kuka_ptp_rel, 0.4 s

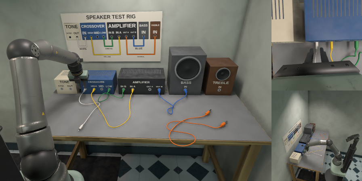R joints -23 28 -26 94 18 41 -12, 646 35 878, 34 1 -94, 3 -100 0, 23. Torso joints 362. Base. Camera -379 -356 1431, 87 5 -49, 4 -100 -3

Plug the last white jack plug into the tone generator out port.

PTP_REL {A1 12.06, A2 -6.99, A3 11.33, A4 7.77, A5 4.61, A6 1.19, A7 -32.62}
